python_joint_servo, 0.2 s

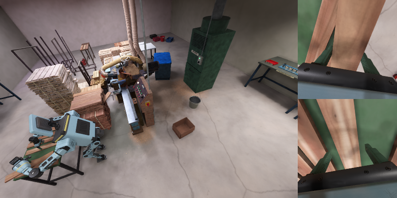R joints 116 16 -84 80 76 -89 61, 595 -48 61, 14 0 -99, -5 100 0, 96. L joints 121 45 -75 91 -91 104 -118, 565 273 155, 0 -1 -100, -28 96 -1, 76. Torso joints 318. Base. Camera -886 1159 1660, -17 -68 -71, -95 31 -8
right.servo_j([2.028, 0.271, -1.467, 1.401, 1.321, -1.558, 1.070])
right.gripper.move(0.096)
left.servo_j([2.111, 0.783, -1.302, 1.587, -1.587, 1.810, -2.058])
left.gripper.move(0.076)
torso.move(0.318)
base.move(0.000, 0.000, 0.000)

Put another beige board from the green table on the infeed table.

right.servo_j([1.994, 0.228, -1.462, 1.282, 1.385, -1.592, 0.993])
left.servo_j([2.103, 0.856, -1.283, 1.692, -1.564, 1.822, -1.867])
left.gripper.move(0.066)
